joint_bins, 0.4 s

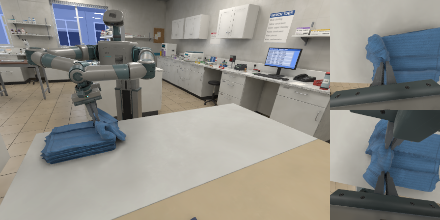R joints 89 14 -96 100 -93 73 -128, 559 68 159, 2 18 -98, 58 -81 -13, 7. L joints 84 21 -88 77 -88 100 92, 648 129 159, -21 8 -97, 57 -80 -19, 8. Torso joints 748. Base. Camera 1359 625 555, -91 -15 -38, -18 98 4

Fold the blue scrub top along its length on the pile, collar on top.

122 136 128 125 129 122 116 10 126 114 124 107 126 129 121 12 128 128 128 128
